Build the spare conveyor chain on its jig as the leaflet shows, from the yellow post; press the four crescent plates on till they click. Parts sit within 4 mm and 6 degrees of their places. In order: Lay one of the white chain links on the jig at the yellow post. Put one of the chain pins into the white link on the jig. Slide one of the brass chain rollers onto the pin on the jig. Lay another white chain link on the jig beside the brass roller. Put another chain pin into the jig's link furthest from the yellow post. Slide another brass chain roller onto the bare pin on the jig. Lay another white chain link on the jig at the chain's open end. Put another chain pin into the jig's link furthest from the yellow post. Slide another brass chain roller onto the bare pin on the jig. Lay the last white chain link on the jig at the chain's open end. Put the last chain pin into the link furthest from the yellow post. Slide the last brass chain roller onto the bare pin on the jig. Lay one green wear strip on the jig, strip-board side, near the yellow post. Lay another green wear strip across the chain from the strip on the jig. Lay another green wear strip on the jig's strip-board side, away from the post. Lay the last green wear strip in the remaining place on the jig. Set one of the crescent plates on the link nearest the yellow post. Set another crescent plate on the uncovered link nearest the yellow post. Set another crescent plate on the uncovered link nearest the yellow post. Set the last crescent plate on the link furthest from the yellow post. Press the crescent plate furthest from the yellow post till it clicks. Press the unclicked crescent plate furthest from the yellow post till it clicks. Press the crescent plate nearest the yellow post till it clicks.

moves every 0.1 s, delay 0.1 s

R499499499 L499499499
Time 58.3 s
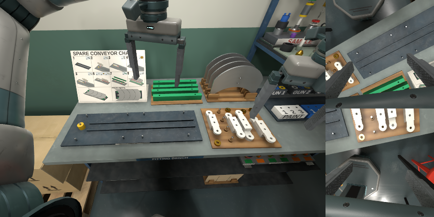C545 R582574314500600500595500470128e648520263 L494562347500600500405500530128e411510344 E517544

E492500
E471500
E440499
E407498
E377498
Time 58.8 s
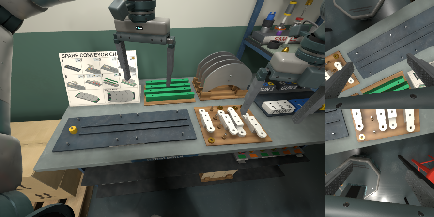C545 R574574321500600500598500479128e645520277 L483562346500600500402500521128e400510335 E512544

E356498
E345498
E344498
E355498
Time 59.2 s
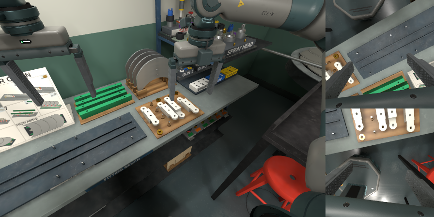C544 R514575346500600500594500534128e598520345 L425562320500600500406500466128e360511267 E480544

E376498
E407498
E442499
hold
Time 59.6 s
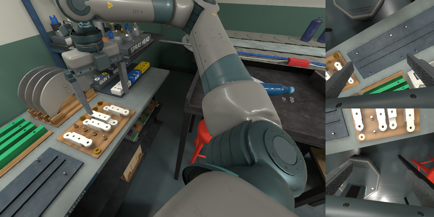C543 R450575336500600500562500578128e522520380 L388563266500600500438500422128e361511187 E448543

hold
hold
hold
hold
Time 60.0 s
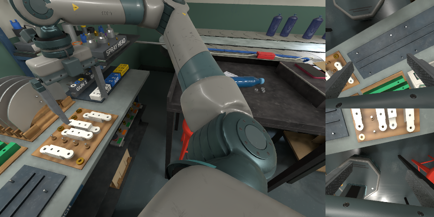C543 R440575331500600500554500584128e506520381 L385563254500600500446500416128e366511173 E443543

hold
E501500
E513501
E536502
E567504
E599505
E627507
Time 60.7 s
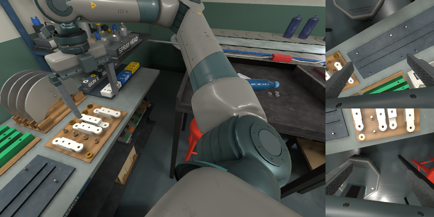C544 R452575337500600500563500577128e524520380 L389563268500600500437500423128e360511189 E449543

E647508
E659509
E662509
E654509
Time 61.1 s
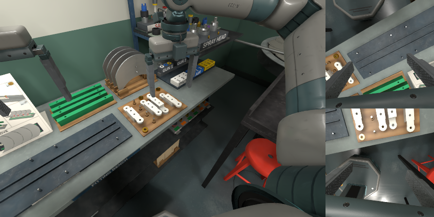C546 R517574346500600500595500531128e601519343 L427562322500600500405500469128e361510271 E482545

E637508
E612506
R500499499 E580504
hold
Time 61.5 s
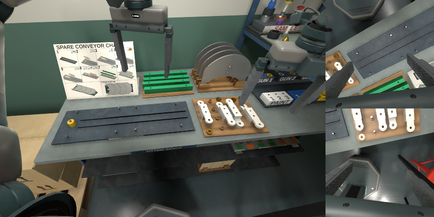C548 R581573316500600500596500472128e648519266 L492561347500600500404500528128e409509343 E517547

hold
hold
hold
hold
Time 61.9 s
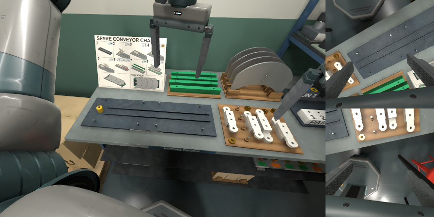C548 R593573302500600500590500457128e652518242 L511561347500600500410500543128e428509356 E526548

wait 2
R500495497501502500500 L504501498501500500500
R502490493503505500500 L510503498
R506482485504511499500 L522507496503499500500
R511475477505518499500 L533511495503498500500
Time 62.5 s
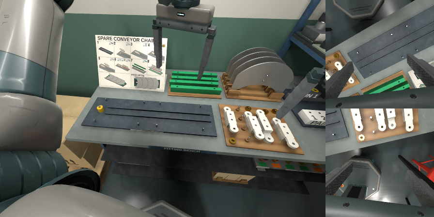C548 R594571301500600501589501454128e652518241 L513562347500600501410500543128e430509356 E526548

R516467469504525497500 L544514493504498500500
R519462463503529496500 L550516492504498500500e553498502
R518462462501530494500 L550516492e552498500
R515465465500528494500 L545515491502498499500
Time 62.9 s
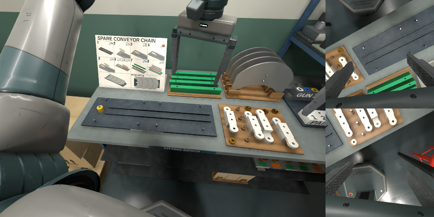C548 R599561291504600506572501431128e653514230 L528567345499600505409497541128e443508358 E526548

R510473473499521494500e495481484 L533511493
R506481482498514496500e496486491 L522507495501499499500
R502490490 L511503497
R500495496499503499500
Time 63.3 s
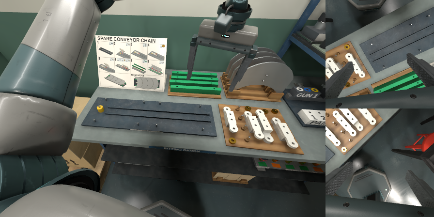C548 R603552283511599503554497416128e652508222 L539571343499600506408497540128e456508358 E526548

R499498498
hold
hold
hold
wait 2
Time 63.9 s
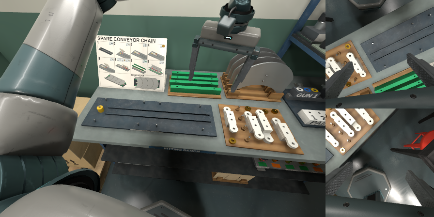C548 R603552282512599502552496415128e652507222 L540571343500600506408497540128e457508358 E526548

R497499500 L497498499
R497498499
hold
hold
hold
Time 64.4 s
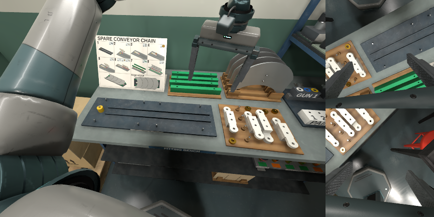C548 R603552282512599502552496415128e652507222 L539571343500600506408497540128e457508357 E526548

hold
B502494503
B505482509
B509469516
B512457522
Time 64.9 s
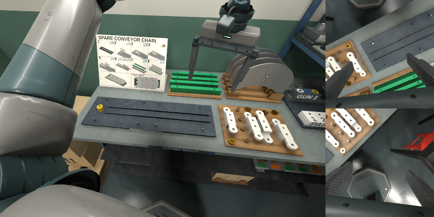C548 R603551282513599502552495415128e652507221 L540570343500600506408498540128e458508358 E526548

B515448526
B517441529
B519438531
B519437532
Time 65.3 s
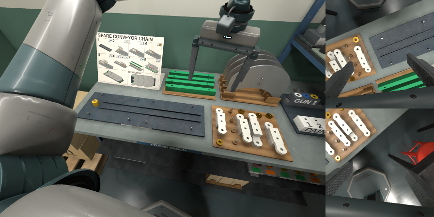C548 R603552282512599502552496415128e649507221 L539571343500600506408497540128e455508359 E526548

B519439532
R498499500 B517443530
B515450526
B512459521
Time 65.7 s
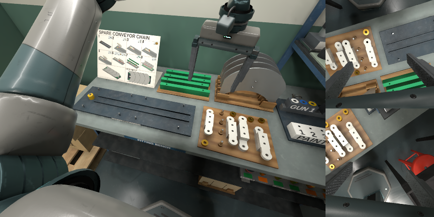C548 R603552282512599502552496415128e648507221 L539571343499600506408497540128e455508359 E526548

B508471515
B504483509
hold
hold
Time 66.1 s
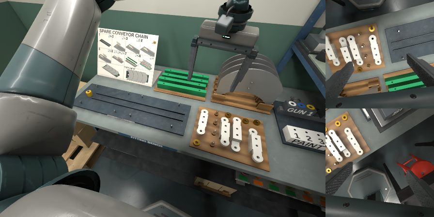C548 R602552282512599502552496415128e650506222 L538571343499600506408497540128e455508358 E526548

hold
hold
hold
hold
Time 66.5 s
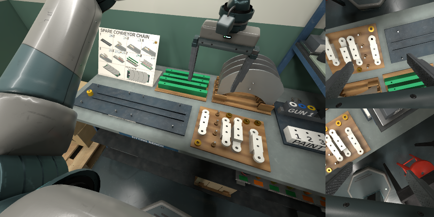C548 R603552282512599502552496415128e652507222 L539571343500600506408497540128e457508357 E526548

hold
hold
hold
R499504499e500505502 L499504500e501506501
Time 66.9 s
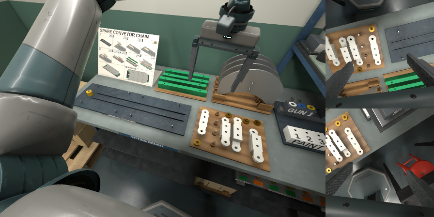C548 R603552282512599502552496415128e652507222 L539571343500600506408497540128e457508357 E526548

R499512499e500513502 L499512499e501514501
R499522499e501522502 L499522499e501523501
R499528500e501528502 L499529499e501529501
R499529500e501530502 L499530500e501530501
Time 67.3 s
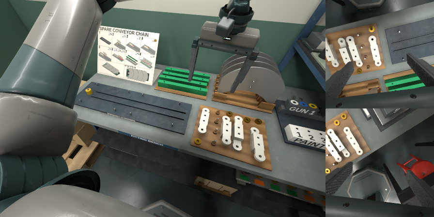C548 R603553282512599502552496415128e652506222 L539572343500600506408497540128e457507358 E526548

R499528500e500529502 L498528500e501529501
R498522499e499525502 L498521499e500526500
R498513499e499517501 L498513499e500518499
hold
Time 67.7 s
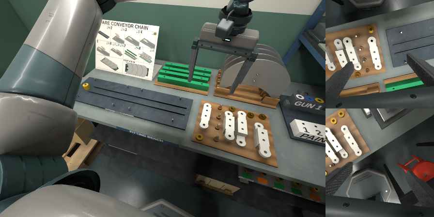C548 R603553282512599502552496415128e652507222 L539572343500600506408497540128e457508358 E526548

hold
hold
hold
L505501498
L513503497500499500500
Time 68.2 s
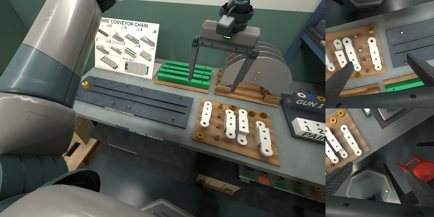C548 R603552282512599502552496415128e652507222 L539571343500600506408497540128e457508358 E526548

L528506493500498501500
L541510490
L554513487499498501500
L560514486498498500500
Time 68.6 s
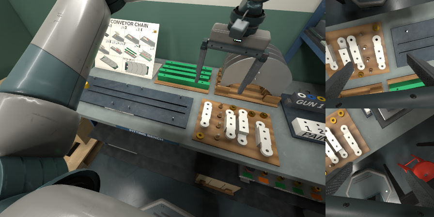C548 R603552282512599502552496415128e652507222 L547573341499600506408496538128e466509357 E526548

L560514485497497499500e558512486
L555512486496496498500e551511485
L543510488496496498500
L530506492497496498500
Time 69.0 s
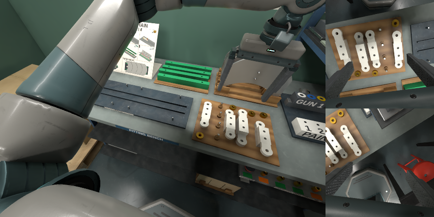C548 R603552282512599502552496415128e652507222 L567577336498600503406497535128e485512352 E526548

L516503495
hold
hold
L499499499500500499500
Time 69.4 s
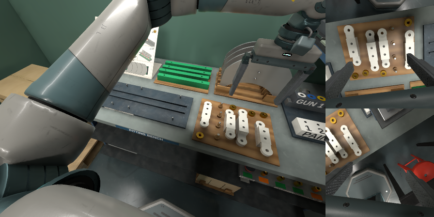C548 R603552282512599502552496415128e652506222 L575579334499600500405499532128e492514350 E526548

L498499500
hold
L498500500500497500460
L497501501500493500460
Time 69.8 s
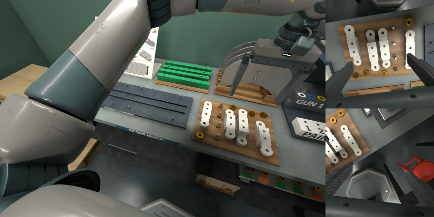C548 R603552282512599502552496415128e652507222 L575579335500600500405500532128e491514350 E526548

L495504502500486500460
L491507504500477500460
L489510506500468500464
L487512507500462499500
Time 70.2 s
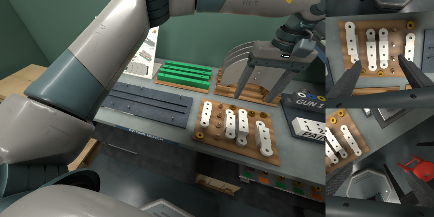C548 R603552282512599502552496415128e652507222 L574580335499600500402500519079e490514351 E526548

L486513508501458499500
L486514508501457500500e488497504
L486514508500457500500e490496503
L486514508500457500500
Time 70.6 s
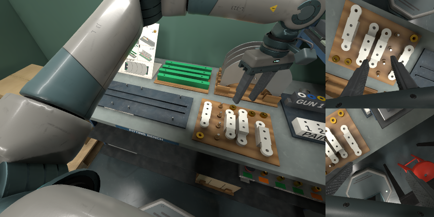C548 R603552282512599502552496415128e652507222 L570585338500600500404500473052e486513352 E526548

L486514508500457500500
L486514508500457500500
L486514508500457500500
L486514508500457500500
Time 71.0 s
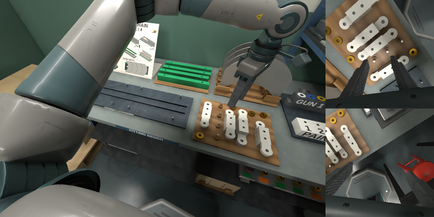C548 R603552282512599502552496415128e652507222 L566590341500600500429500430052e482512353 E526548

L486514507500457500500e492496501
L486514508500456500500
L486514508500456500500
L486514508501456500500
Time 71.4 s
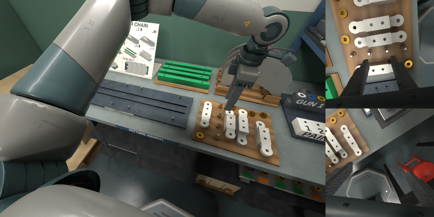C548 R603552282512599502552496415128e652507222 L562595343499600500472500404052e479511354 E526548

L486514508501457500500
L487514508501457500500
L487514508500457500500e494496500
L486514508500457499500e494495500
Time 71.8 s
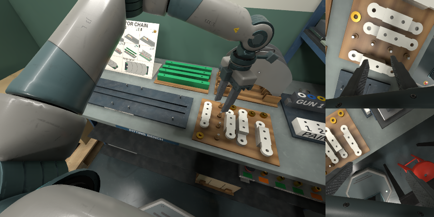C548 R603552282512599502552496415128e652507222 L557601346499600500523501403052e476509354 E526548

L486514508500457499500e495494499
L486514508500457500500e495496500
L486513508500458500500
L487512508500460500500
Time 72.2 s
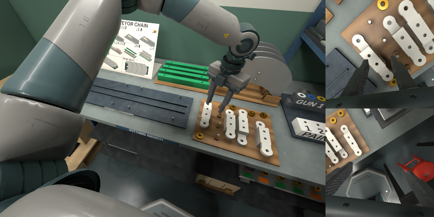C548 R603552282512599502552496415128e652507222 L553606349500600500567500426052e474507354 E526548

L489510506501466500500
L491508504500475500500
L495505502500484500500
hold
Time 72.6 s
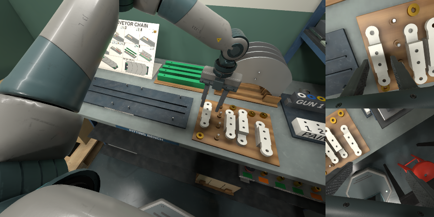C548 R603552282512599502552496415128e652507222 L550610352500600500591500459052e473506354 E526548

L498500500
hold
hold
L499504499
L498510498
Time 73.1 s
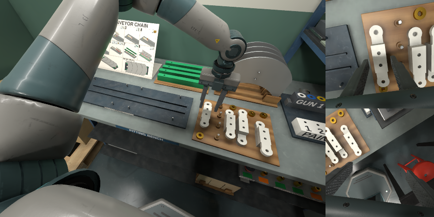C548 R603552282512599502552496415128e652507222 L549611352499600500594500466052e472506354 E526548

L498518498
L498523498501501500500
L498522499
L499518499
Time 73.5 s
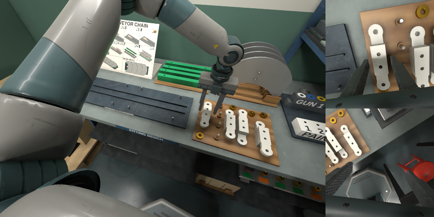C548 R603552282512599502552496415128e652507222 L549616352499600500594500465052e474509355 E526548

L499510500
hold
hold
hold
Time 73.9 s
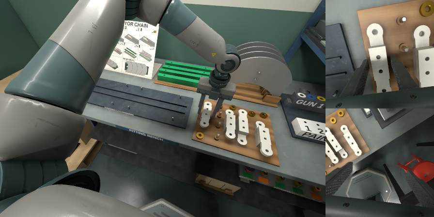C548 R603552282512599502552496415128e652507222 L549621351499600500594501465052e475511355 E526548

L499500499500500499460
L499500499500500499460
L499499500500500500460
L499499500500500500490
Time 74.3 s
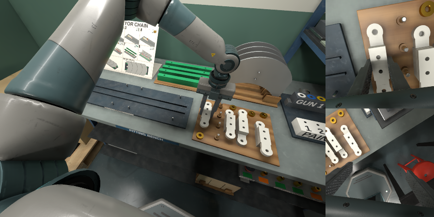C548 R603552282512599502552496415128e652507222 L549621351500600500594500465035e475511355 E526548

L499498500500500500490
L499491500500500500490
L499481500
L497465501
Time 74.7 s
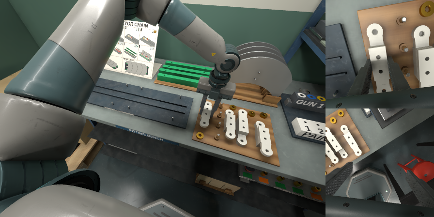C548 R603552282512599502552496415128e652507222 L549620351500600500594501465035e475511355 E526548

L492455502500502500500
L475460508500507499500e469480498
L456473514500513500500
L436487521500519500500
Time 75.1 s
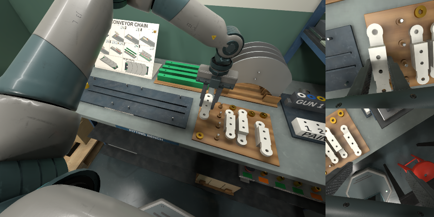C548 R603552282512599502552496415128e652507222 L545607353500600501592500461035e469505354 E526548

L424495525500523500500
L418498527500525500500
L416499527500526500500e416514501
L416499526500526501500e415520497
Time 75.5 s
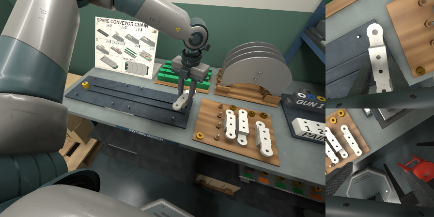C548 R603552282512599502552496415128e652507222 L520605361501600501578500438035e445505356 E526548

L416498526500526501500e414530494
L416498527500526501500e416532489
L415498528500526501500e420530483
L415499527500526501500e426527477
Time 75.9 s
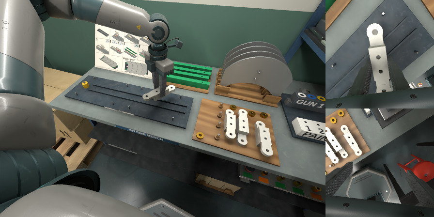C548 R603552282512599502552496415128e652507222 L492605371501600500556500417035e415513354 E526548

L416498527500526501500e429535475
L416499527500526501500
L416498528500525501500
L415499528500525501500
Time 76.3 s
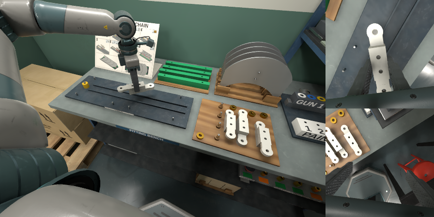C548 R603552282512599502552496415128e652507222 L464605380501600500528500404035e390524346 E526548

L416498528501526500500
L416498528501526500500e461523469
L417498528501526501500e469519473
L418498527500525501500e476515477
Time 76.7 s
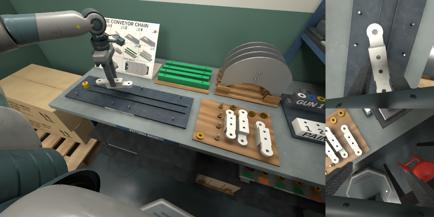C548 R603552282512599502552496415128e653507222 L436605390502600500499500400035e373534334 E526548

L423500526500524501500e482514482
L438509520501519501500e487513487
L456519515501514501500e493510493
L476524508
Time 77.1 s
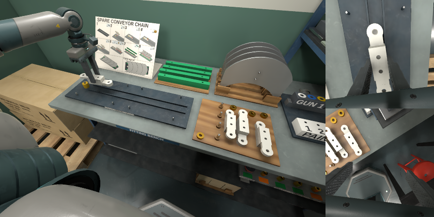C548 R603552282512599502552496415128e653507222 L412607398501600500473500404035e365540327 E526548

L489523504
L497515501
hold
hold
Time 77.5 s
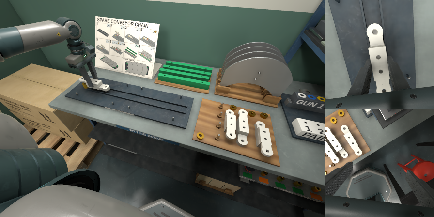C548 R603552282512599502552496415128e653507222 L407615399501600500469500405035e364542326 E526548

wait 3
L501498499500501500500
L503497498
hold
hold
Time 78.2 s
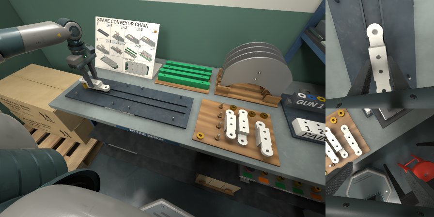C548 R603552282512599502552496415128e653507222 L408615399501600500468500405035e364542326 E526548

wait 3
L500500500
L499502501
L499504501
L500505500
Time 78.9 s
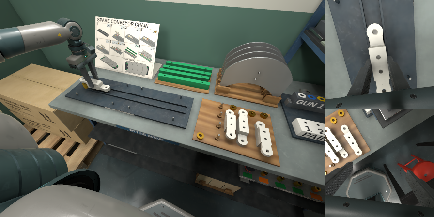C548 R603552282512599502552496415128e653507222 L408615400501600500468500405035e364542326 E526548

L500504499
L500503498
L500502498
L500502498
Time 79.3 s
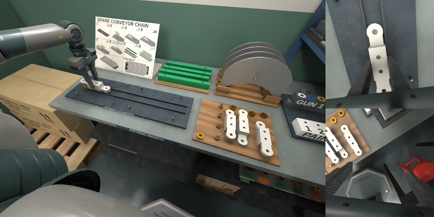C548 R603552282512599502552496415128e653507222 L408617400501600500468500405035e364543326 E526548

L500503499
L500504499
hold
hold
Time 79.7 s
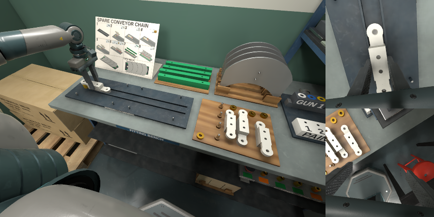C548 R603552282512599502552496415128e653507222 L407619400501600500468500405035e364543326 E526548

L501499499
hold
hold
L501499499500500500514
hold
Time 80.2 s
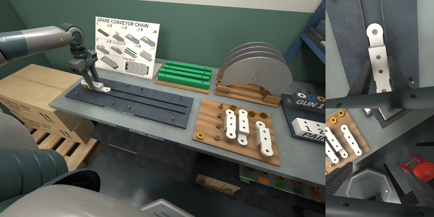C548 R603552282512599502552496415128e653507222 L408619400500600500468500405035e364543327 E526548

hold
hold
L500496499
L500489499
L502479498
